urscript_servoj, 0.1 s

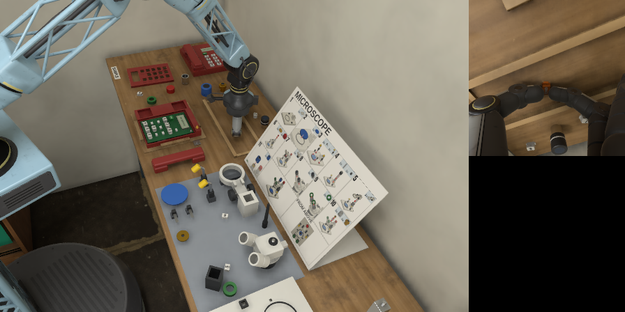R joints 17 53 9 93 -7 33 -49, 778 -126 11, 5 4 -100, 73 68 6, 6, tips 0 -16 158, 30 118 163, 0 12 160, -30 117 163. Torso joints 493. Base. Camera 21 -802 933, 51 46 -72, 70 -71 5
servoj([0.2987, 0.9215, 0.1511, 1.6243, -0.1271, 0.5692, -0.8563])
rq_move(246)
set_thumb([0.000, -0.016, 0.158])
set_index([0.030, 0.118, 0.163])
set_middle([0.000, 0.012, 0.160])
set_ring([-0.030, 0.117, 0.163])
set_torso([0.493])
set_base([0.000, 0.000, 0.0000])

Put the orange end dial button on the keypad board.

servoj([0.3019, 0.9082, 0.1562, 1.6329, -0.1303, 0.5750, -0.8655])
rq_move(255)
set_thumb([0.000, -0.014, 0.157])
set_index([0.030, 0.120, 0.161])
set_middle([0.000, 0.009, 0.159])
set_ring([-0.030, 0.114, 0.165])
set_base([0.000, 0.000, -0.0001])
